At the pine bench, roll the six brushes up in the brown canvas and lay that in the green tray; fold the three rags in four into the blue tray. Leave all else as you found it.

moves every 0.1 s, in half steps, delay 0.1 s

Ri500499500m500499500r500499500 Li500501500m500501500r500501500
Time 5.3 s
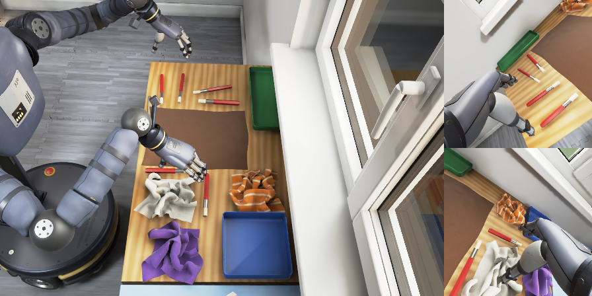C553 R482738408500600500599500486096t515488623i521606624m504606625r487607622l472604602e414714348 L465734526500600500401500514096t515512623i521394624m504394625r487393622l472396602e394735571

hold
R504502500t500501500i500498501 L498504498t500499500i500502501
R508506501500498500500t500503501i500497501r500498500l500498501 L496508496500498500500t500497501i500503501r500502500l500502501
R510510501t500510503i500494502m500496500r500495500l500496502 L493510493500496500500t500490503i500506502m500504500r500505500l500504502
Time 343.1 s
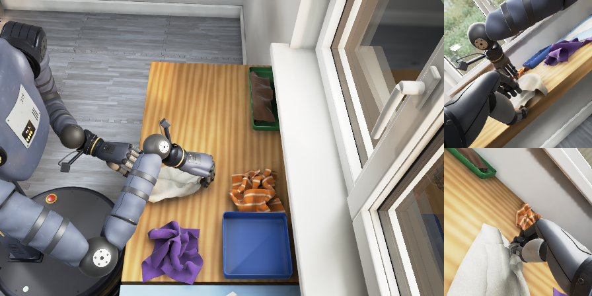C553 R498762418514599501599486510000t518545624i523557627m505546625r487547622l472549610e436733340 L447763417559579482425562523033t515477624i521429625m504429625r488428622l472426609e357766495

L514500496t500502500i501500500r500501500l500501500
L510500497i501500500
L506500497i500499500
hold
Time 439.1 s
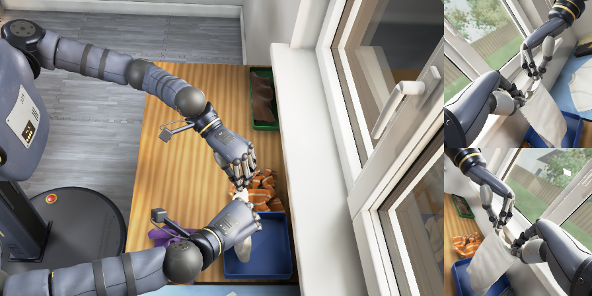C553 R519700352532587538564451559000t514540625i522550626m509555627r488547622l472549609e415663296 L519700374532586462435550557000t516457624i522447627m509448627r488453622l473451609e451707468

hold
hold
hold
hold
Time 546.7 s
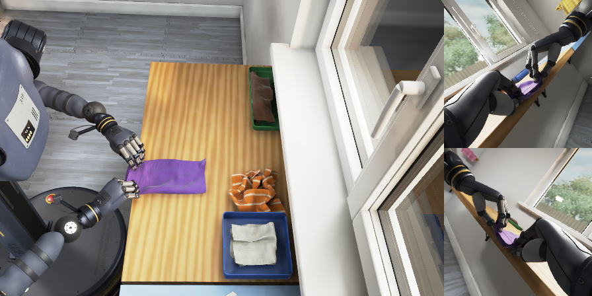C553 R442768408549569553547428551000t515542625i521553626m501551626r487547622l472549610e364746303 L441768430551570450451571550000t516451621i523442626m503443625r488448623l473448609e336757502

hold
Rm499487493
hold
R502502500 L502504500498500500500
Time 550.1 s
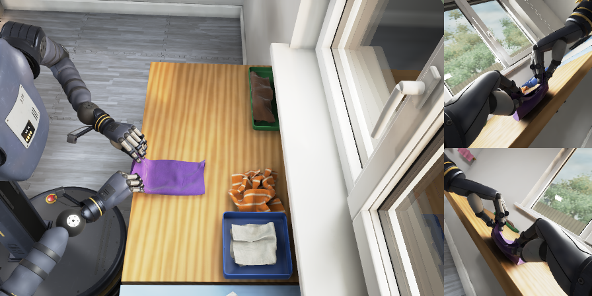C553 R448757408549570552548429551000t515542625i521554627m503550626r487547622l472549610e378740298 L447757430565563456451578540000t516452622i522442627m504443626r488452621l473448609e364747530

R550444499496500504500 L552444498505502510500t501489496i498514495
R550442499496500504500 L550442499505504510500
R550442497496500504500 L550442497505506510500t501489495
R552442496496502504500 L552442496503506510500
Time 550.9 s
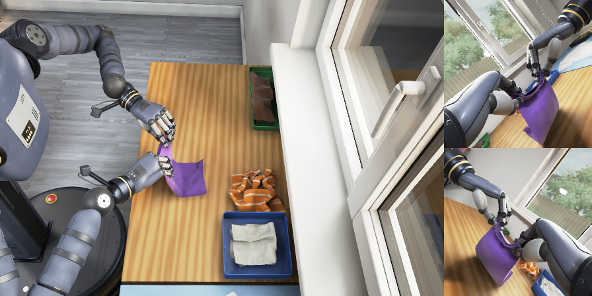C553 R470733406543577547554436555000t515543625i521554627m503550626r487547622l472549610e408720295 L470733428552574458444567549000t516452622i522442627m504443626r488453621l473449609e406729536

R554440494494500505500 L553440492505508511500t502485493i498517493m501508496
R551442492494500505500 L551440492503506512500t502482491i498519493m500509496r500501500
R549446485497502506500 L551444484503506510500t503478488i498521491m500510495
R546450477499502506500 L548450477503504510500t503475486i497523490m501511495
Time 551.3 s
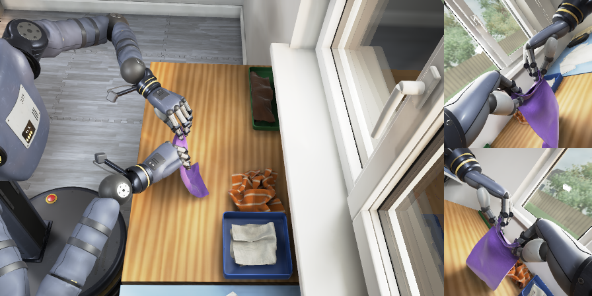C553 R482720404540581543557441558000t515543625i521554627m503550626r487547622l472549610e417707296 L481720426543580458441560554000t516452622i523442627m504443626r488453621l473449609e420716534

R545458467499500506500 L545458467501500508500t502478489i495519492m501509496r500499500
R544464457499502506500 L542464457501498506500t502475486i493520491m501510495
R541468453499502506500 L539468453501498506500t504472483i495523489m501511494
R537470452498502504500e491466489 L539468451501498506500t504471482i496524488m501512494r501502499
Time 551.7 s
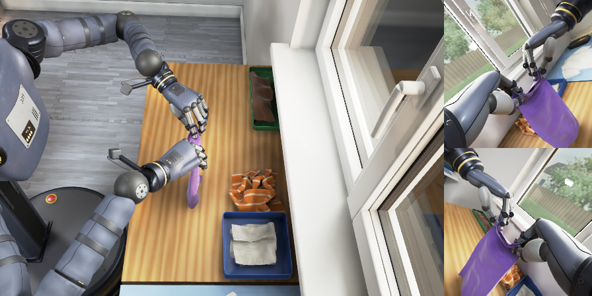C553 R492710397536583542560445558000t515543625i521554627m503550626r487547622l472549610e419698295 L491711419537583459438555556000t516451622i523443627m504444626r488453621l473449609e432708525

R532476446498502504500 L533476448i499525488r501503499
R526486441 L526486443502500502500
R519494438498500502500 L521494437502500502500
R517498434496500502500 L517498434l500501500
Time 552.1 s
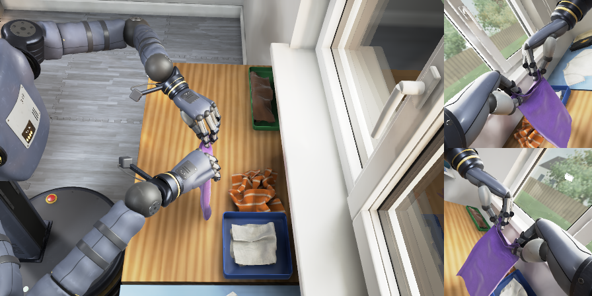C553 R499706386534585541563447557000t515543625i521554627m503550626r487547622l472549610e416692292 L499706407535585460436552556000t515451621i521442627m503443626r489455620l473449609e441705512

R517500432 L515498434502500502500
R517500434498500502500 L515500436e525488437
R515502436 L515500436e520492441
R514502440498500500500 L514502442500498500500e516494444
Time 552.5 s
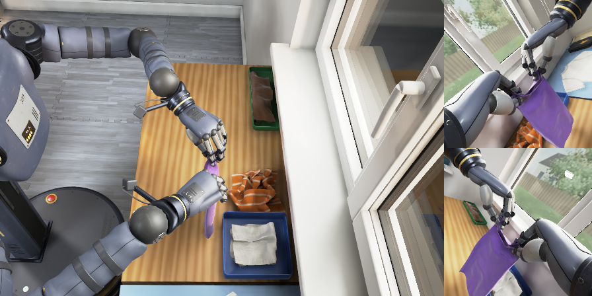C553 R503705371532586540564449558000t515543625i521554627m503550626r487547622l472549610e411693289 L502706393533586461435550557000t515451621i521442627m503443626r489456620l473450609e448703498

R510504449 L510504449e513494450
R507506455 L509506455500500500500e510488461
R507506457 L508508461e508486465
R508508461 L506508463
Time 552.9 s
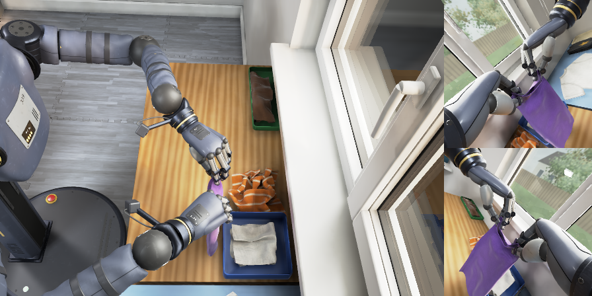C553 R505706359532586539564450559000t515543625i521554627m503550626r487547622l472549610e408694288 L505707381533586462435550557000t515451621i521442627m503443626r489456620l473450609e451701487

R505506469 L505506469
R504504477 L504504479
R501502490 L501502492t505473484i498524489m502512494r500499500
R500500498 Lt504480490i499520492m502510496
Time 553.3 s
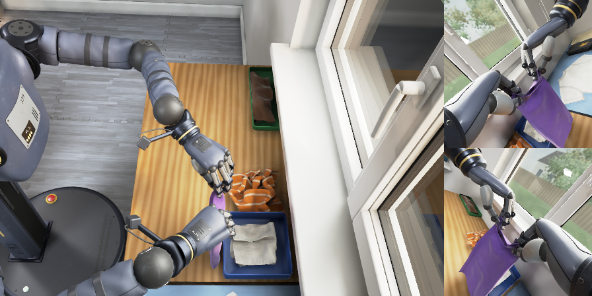C553 R506708352532586539564450559000t515543625i521554627m503550626r487547622l472549610e406695287 L506708374533586462435550557000t515451621i521442627m503443626r489456620l473450609e452701481

Lt502488494i498516494m501508496r499498501
Lt501490496i496514495m501507497
Li496514495
Lm501507497
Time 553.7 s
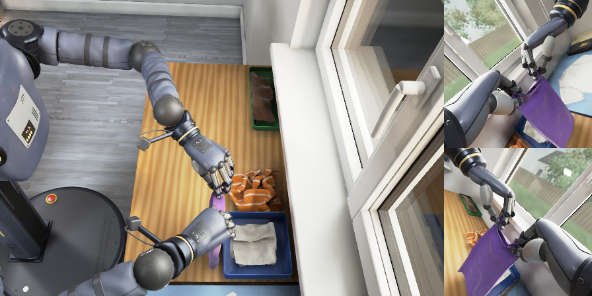C553 R506708352532586539564450559000t515543625i521554627m503550626r487547622l472549610e406695287 L506708374533586462435550557000t515451622i522442627m503443626r488454621l473450609e452701480

hold
Lt502489495
hold
hold
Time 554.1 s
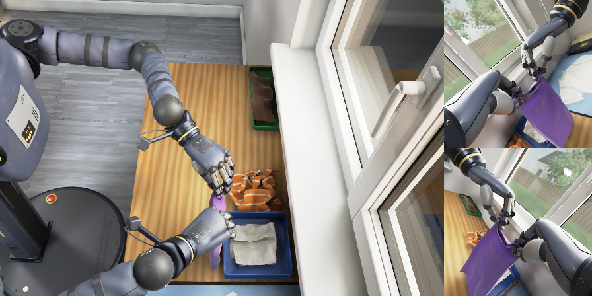C553 R506708352532586539564450559000t515543625i521554627m503550626r487547622l472549610e406695287 L506708374533586462435550557000t515452622i523442627m504443627r488454621l473450609e452701480

hold
hold
R506500499 L506500501
R516500500 L516500500
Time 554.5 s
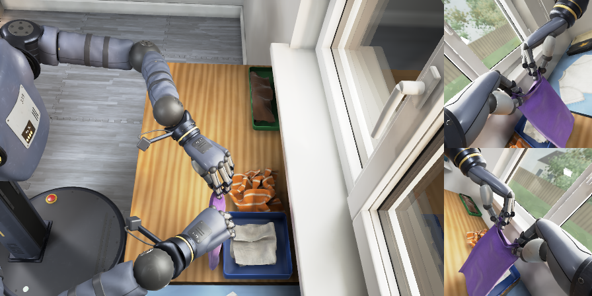C553 R506708352532586539564450559000t515543625i521554627m503550626r487547622l472549610e406695287 L506708374533586462435550557000t515452622i523442627m504443627r488454621l473450609e452701480

R528500501 L528500501
R536500502 L536500502
R541500504 L539500504
R541500504 L539498504
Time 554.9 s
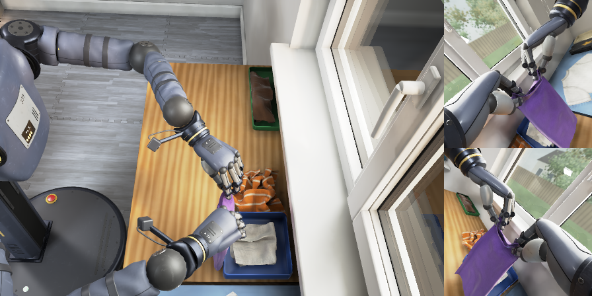C553 R513708352532586539564450559000t515543625i521554627m503550626r487547622l472549610e411696289 L513708374533586462435550557000t515452622i523442627m504443627r488454621l473450609e452700479

R538502502 L539498504
R534502502e530494519 L536500502
R532502502 L532502500
R532500500 L530502503
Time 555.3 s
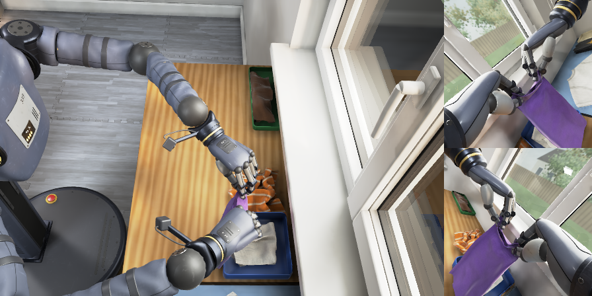C553 R522708352532586539564450559000t515543625i521554627m503550626r487547622l472549610e418696294 L521708374533586462435550557000t515452622i523442627m504443627r488454621l473450609e452698476

R530502501 L530502503
R528502501 L528502503
R522500502 L522500502
R514500500 L514498500
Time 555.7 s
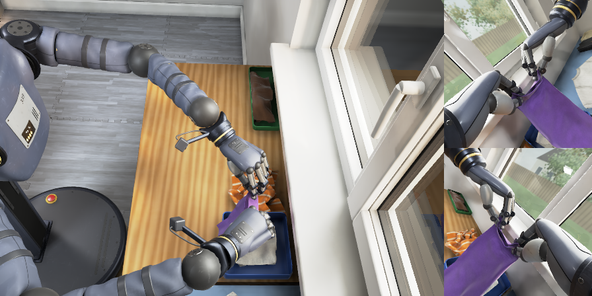C553 R528709353532586539564450559000t515543625i521554627m503550626r487547622l472549610e424696299 L528709375533586462435550557000t515452622i523442627m504443627r488454621l473450609e452697472

L506498501
hold
hold
hold
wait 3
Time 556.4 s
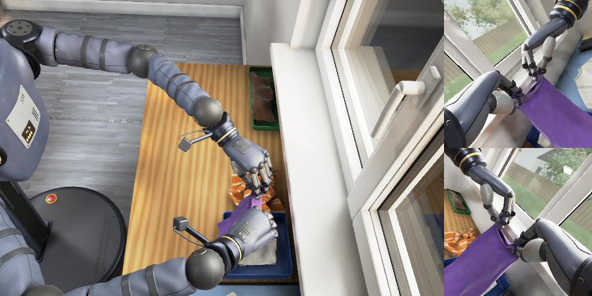C553 R529709353532586539564450559000t515543625i521554627m503550626r487547622l472549610e425696300 L529709375533586462435550557000t515452622i523442627m504443627r488454621l473450609e452697471

R504498500 L504500500
R510498501 L510500501
R518498502 L516498500
R522496502 L520498500
R522496500 L520498500e501480488
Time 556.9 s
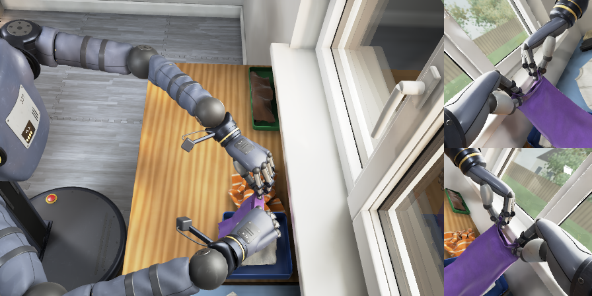C553 R532709353532586539564450559000t515543625i521554627m503550626r487547622l472549610e427696302 L531709375533586462435550557000t515452622i523442627m504443627r488454621l473450609e452696470

R520498500 L520498502e503476488
R516498500 L518496502502500500500e499482488
R512498501 L512498501e499492488
Le498494498
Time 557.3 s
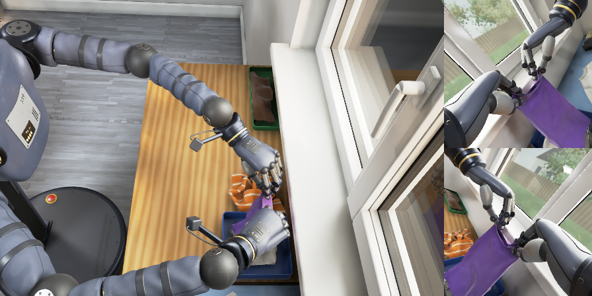C553 R536708353532586539564450559000t515543625i521554627m503550626r487547622l472549610e431696305 L536709375533587462435550557000t515452622i523442627m504443627r488454621l473450609e453692466

R502498500
L500498502
hold
hold
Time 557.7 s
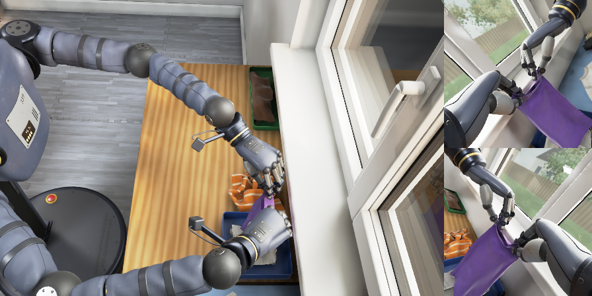C553 R537708353532586539564450559000t515543625i521554627m503550626r487547622l472549610e432696306 L536708375533587462435550557000t515452622i523442627m504443627r488454621l473450609e453691466

hold
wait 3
R500506500 L502506500
R502512500 L502514500498500498500e500502504
R506522499502498500500 L504522500e500500504
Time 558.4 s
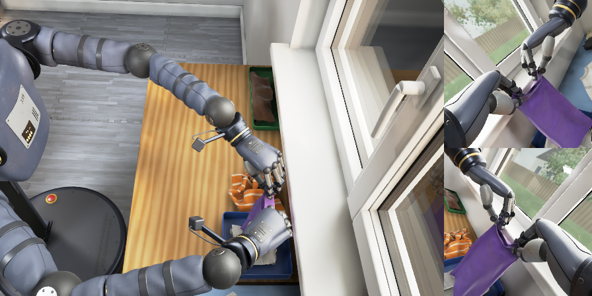C553 R537709353532586539564450559000t515543625i521554627m503550626r487547622l472549610e432696306 L537709375533587462435550557000t515452622i523442627m504443627r488454621l473450609e453691465

R508530501504498498500 L508528501498500498500e500496502
R506536501 L510534501498500496500e500502500
R508536497502500498500 L510536501498500496500e500516496
R508538499502500498500 L506538499496500498500e498524496
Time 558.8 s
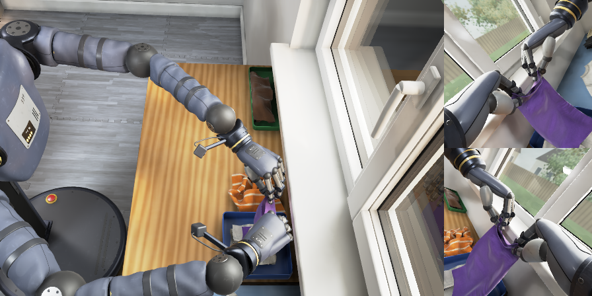C553 R538715353532585541563448559000t515543625i521554627m503550626r487547622l472549610e433699308 L538715375535585461436552556000t515452622i523442627m504443627r488454621l473450609e453692466

R506540501502500498500 L506540499496500498500e497526494
R508540499504500496500 L508540501498500496500e497524494
R508542499 L508540501
R506542501502502498500 L508542501498500498500
